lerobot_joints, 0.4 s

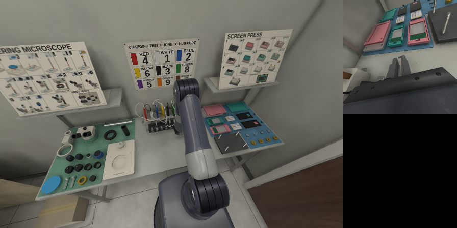R joints 0 64 102 -100 58 -10, 484 -188 38, 26 -84 -47, -96 -26 -7, 11. Torso joints 538. Base. Head -12 48. Camera 19 137 762, 65 -14 -74, -21 -98 0
{"j1.pos": 0.2, "j2.pos": 64.3, "j3.pos": 102.2, "j4.pos": -99.9, "j5.pos": 58.4, "j6.pos": -10.4, "grip.pos": 10, "t1.pos": 538.2, "forward.pos": 0.0, "left.pos": 0.0, "turn_left.pos": 0.0, "pan.pos": -12.0, "tilt.pos": 48.1}

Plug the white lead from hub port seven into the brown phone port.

{"j1.pos": 2.3, "j2.pos": 50.2, "j3.pos": 103.8, "j4.pos": -78.7, "j5.pos": 45.3, "j6.pos": -16.0, "grip.pos": 0, "t1.pos": 538.2, "forward.pos": 0.1, "left.pos": -0.1, "turn_left.pos": 0.0, "pan.pos": -12.1, "tilt.pos": 48.1}
